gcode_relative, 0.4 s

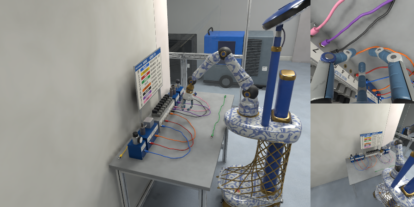R 555 -13 926, 21 8 -97, -52 85 -4, 34, tips 0 -25 146, 21 13 147, -22 12 147. Base. Camera 43 1792 1928, 36 -82 -45, -93 -37 -7

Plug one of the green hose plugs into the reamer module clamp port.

G91 G1 X-69.5 Y51.8 Z-0.5 A-1.4 B3.0 C16.0 S33.4
M100 (base) -0.3 0.0 0.0
